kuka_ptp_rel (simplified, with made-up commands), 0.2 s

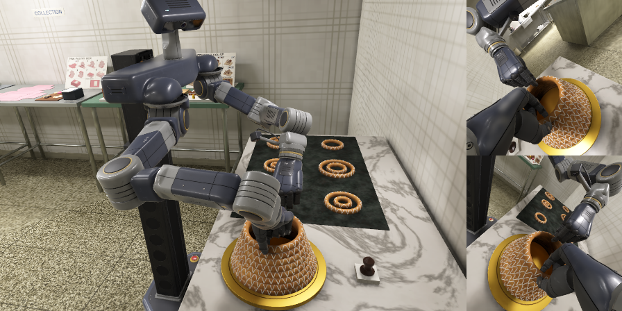R joints 82 84 -80 65 118 -101 -94, 394 -471 126, 0 0 -100, 14 99 0, 1, tips 15 36 124, 16 60 125, 7 44 66, -10 41 59, -22 41 53. L joints -37 81 -54 33 75 -70 -36, 414 -336 127, 0 0 -100, 13 99 0, 2, tips 15 -34 124, 16 -59 125, 7 -45 66, -10 -42 58, -22 -41 53. Torso joints 570. Base. Camera 461 -1017 617, -21 88 -43, 98 21 -5

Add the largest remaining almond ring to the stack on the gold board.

R: PTP_REL {A1 0.10, A2 -0.19, A3 -0.03, A4 0.21, A5 -0.13, A6 0.12, A7 0.03}
R: GRIP(0.0)
L: PTP_REL {A1 -0.04, A2 -0.17, A3 0.01, A4 -0.08, A5 -0.05, A6 0.16, A7 -0.12}
L: GRIP(0.2)
